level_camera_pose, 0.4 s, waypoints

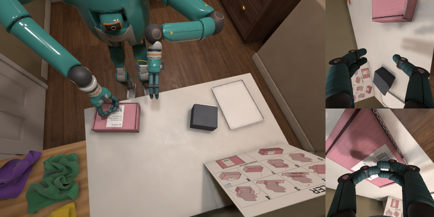R -241 665 243, 21 96 -20, 57 4 82, 0, tips 0 -7 129, 12 2 130, -12 3 130. L -36 587 301, -1 70 -71, 0 71 70, 59, tips 0 39 145, 12 -37 146, -12 -37 147. Base. Camera 751, 0 93 36, 100 0 0
R440666311521596480557504582000t500500500i500500500m500500500 L491647325499570429500571570059t500500500i500500500m500500500 B500500500

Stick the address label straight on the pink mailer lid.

R440671314521596480557504582000t500502499 L491647325499570429500571570060t500501500
